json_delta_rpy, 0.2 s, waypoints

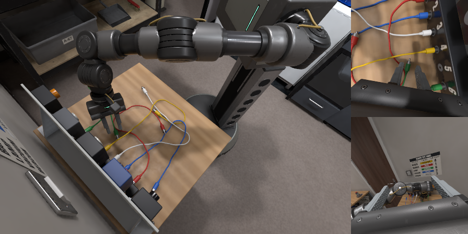R 410 -44 544, 57 82 -7, 81 -58 -8, 110. L 647 276 53, -9 40 -91, 98 22 0, 30. Base. Camera 592 605 699, -23 -45 -86, -96 23 14

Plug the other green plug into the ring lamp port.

{"right": {"position": {"x": 0.1, "y": 1.3, "z": 0.0}, "rotation": {"roll": -0.1, "pitch": 0.0, "yaw": 0.0}}, "left": {"position": {"x": 1.2, "y": 10.7, "z": -18.2}, "rotation": {"roll": -0.2, "pitch": -0.4, "yaw": -2.0}}}
